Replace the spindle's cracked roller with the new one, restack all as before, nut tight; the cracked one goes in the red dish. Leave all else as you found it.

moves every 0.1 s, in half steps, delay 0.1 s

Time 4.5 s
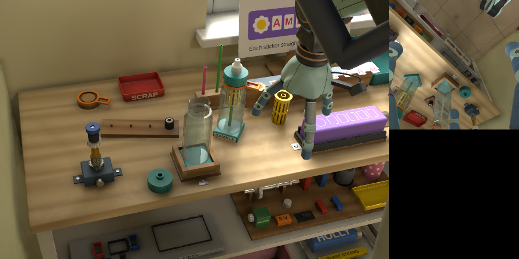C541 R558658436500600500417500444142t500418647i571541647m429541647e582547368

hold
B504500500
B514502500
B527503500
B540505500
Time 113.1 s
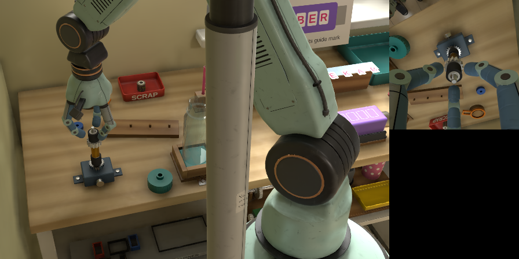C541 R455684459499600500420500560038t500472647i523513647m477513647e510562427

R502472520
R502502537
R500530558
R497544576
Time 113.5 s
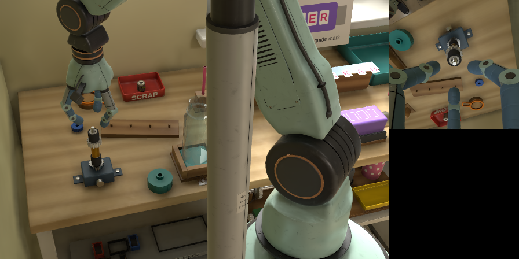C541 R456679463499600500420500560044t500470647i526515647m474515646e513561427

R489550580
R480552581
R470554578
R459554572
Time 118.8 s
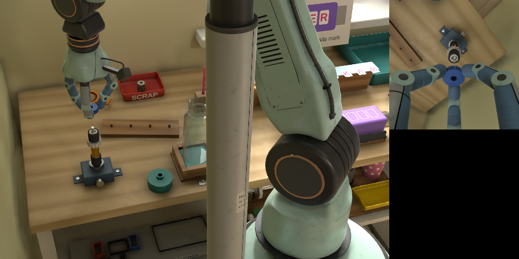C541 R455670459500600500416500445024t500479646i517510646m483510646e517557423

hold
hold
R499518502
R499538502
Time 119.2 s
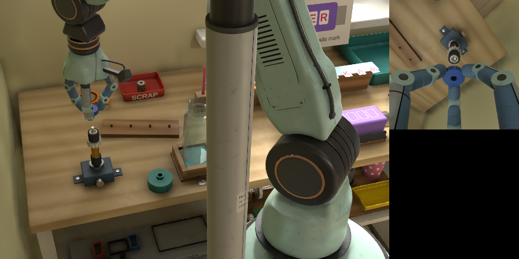C541 R455672459500600500417500445024t500479646i517510646m483510646e516558423

R498544499
R498538499
R500530500
R502524501
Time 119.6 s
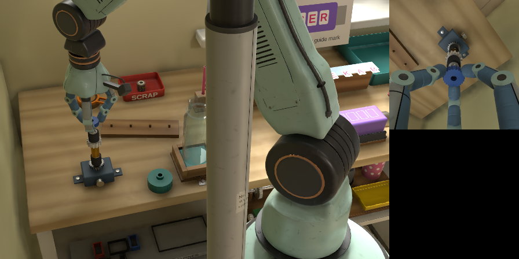C541 R455680459500600500417500445024t500479646i517510646m483510646e512560425

hold
R500504500
Rt500507497i489495495m509493495
hold
R499502502500504500500
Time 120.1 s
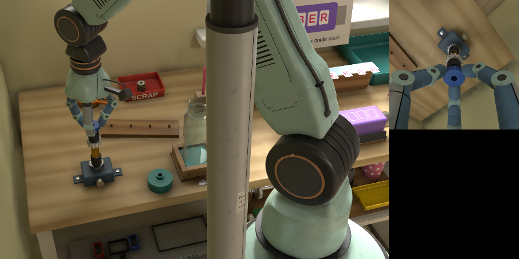C541 R455682459500600500417500445024t500480646i517510646m483510646e511562426

R499502502500524500500
R499500502500548500500
R499500502500572500500
R500502503500592500500
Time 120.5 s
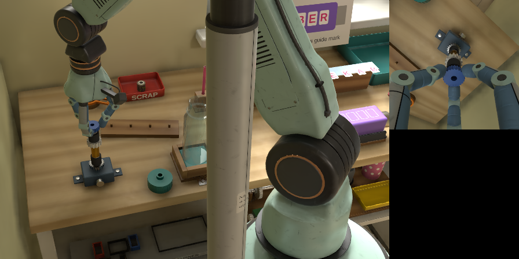C541 R455682459500600500405500467024t500479646i517510646m483510646e511562426

R500502503500600500500
R502502501500602500500
R500502500499602502500
R499502502499602502500
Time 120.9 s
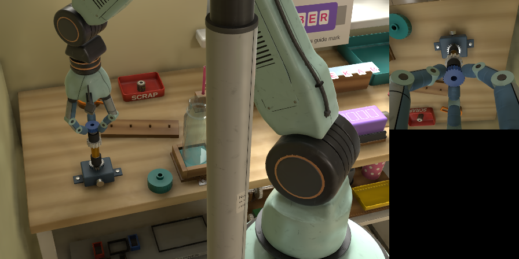C541 R455682459500600500408500540024t500479646i517510646m483510646e511562426

R500502503500602500500
R502502501498602499500
R500502500500602500500
R500502500500602500500
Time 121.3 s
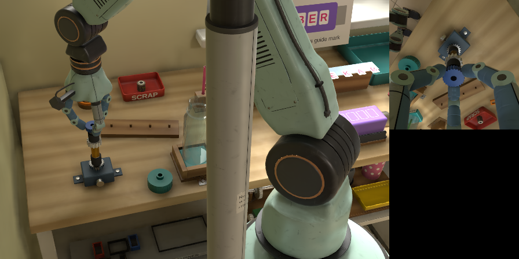C541 R455682459500600500462500592024t500479646i517510646m483509646e511562426

R500500500500600500500m509495496
R500502500500602500500
R500502500500602500500
R500500500500602500500
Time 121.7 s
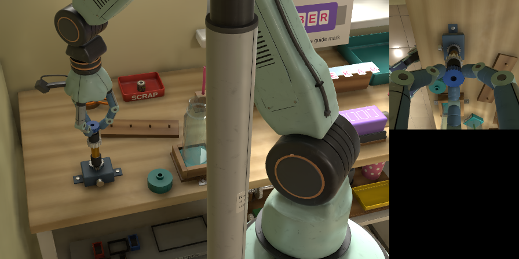C541 R455682459500600500545500589024t500479646i517510646m483510646e511562426

R500502500500602500500
R500502500500602500500
R500502500500602500500
R500502500500600500500
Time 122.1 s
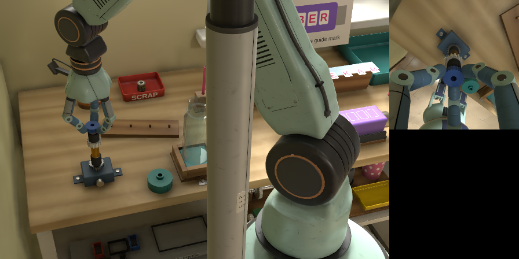C541 R455682459500600500591500542024t500479646i517510646m483510646e511562426

R500502500500600500500
R500502500500596500500
R499502502500560500500i491494496m510495496
R499502502500520500500
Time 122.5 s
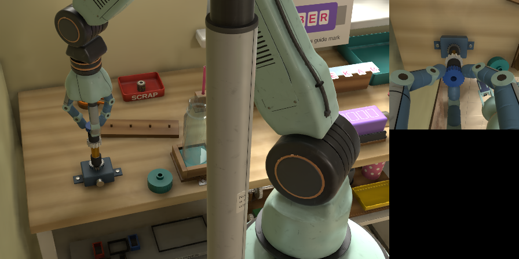C541 R455682459500600500596500471024t500479646i517510646m483510646e511562426

hold
hold
R499502502500498500500t500504499i495497498m505497498
R499502502500488500500t500499500i499500500m500499500
R499502502500452500500t500498500i502501500m498501500
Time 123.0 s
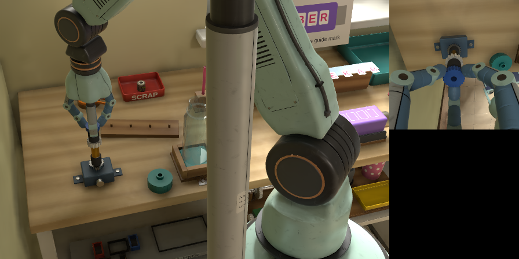C541 R455682459500600500596500471025t500479646i517510646m483510646e511562426

R499502502500414500500t500496500i503501500m497502500
R499502502500398500500i503501500
R500500500500396500500t500499500
R500500500500396500500i502501500m499501500
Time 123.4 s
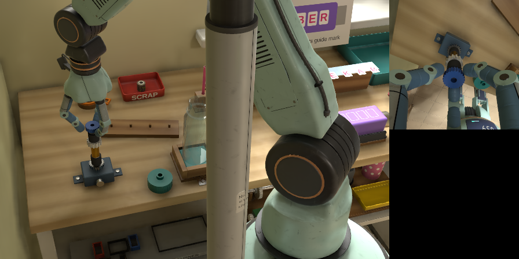C541 R455683459500600500595500532031t500476646i520511646m479512646e511562426

R500500500500394500500t500499500m498501500
R500500500500396500500i502501500
R500500500499394502500
R500500500499394502500
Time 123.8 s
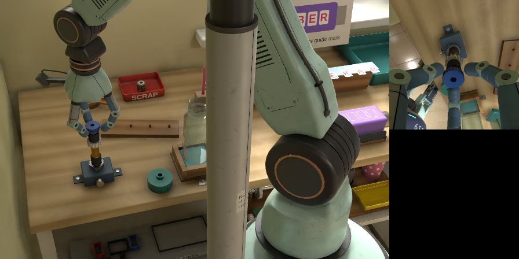C541 R455683459500600500544500590034t500475646i522512646m478513647e511562426

R500500500502394501500
R500500500502396501500
R500500500500396500500
R500500500500396500500
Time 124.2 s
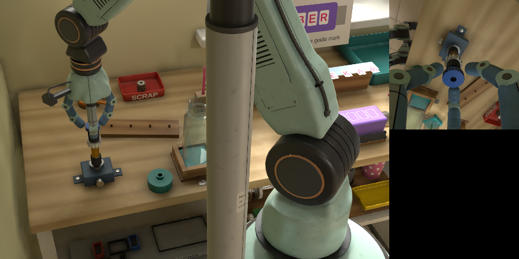C541 R455683459500600500458500591035t500475646i522513646m478513647e511562426

R500500500500396500500
R500500500500394500500
R500500500500394500500
R500500500500396500500
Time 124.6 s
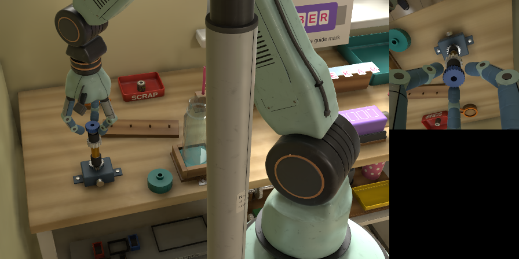C541 R455683459500600499409500542035t500475646i522513646m478513647e511562426

R500500500502396501500
R500500500502394501500
R500500500501396498500
R500500500501394498500
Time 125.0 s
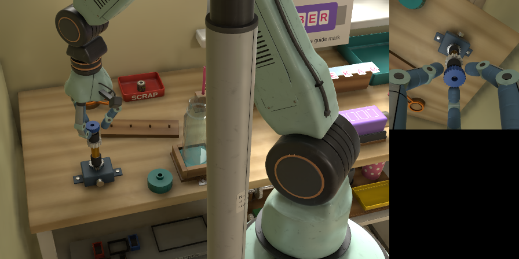C541 R455683459500600500410500457035t500475646i522513646m478513647e511562426

R500500500500394500500
R500500500500394500500
R500500500500396500500
R500500500502396501500
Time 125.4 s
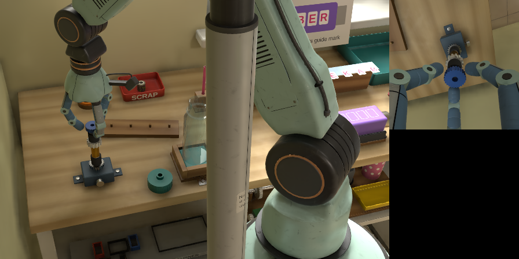C541 R455683459500600500467500406035t500475646i522513646m478513647e511562426

R500500500502394501500
R500500500500394500500
R500500500500402500500
R500500500500438500500
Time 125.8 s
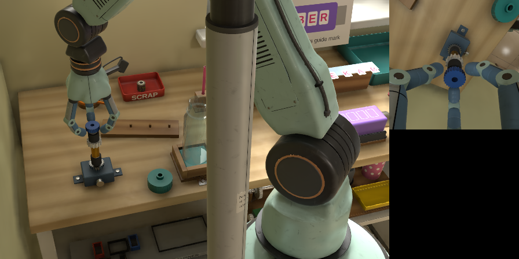C541 R455683459500600500535500406035t500475646i522513646m478513647e511562426

hold
hold
hold
Rt500504500i496498500m504498500
R500502500
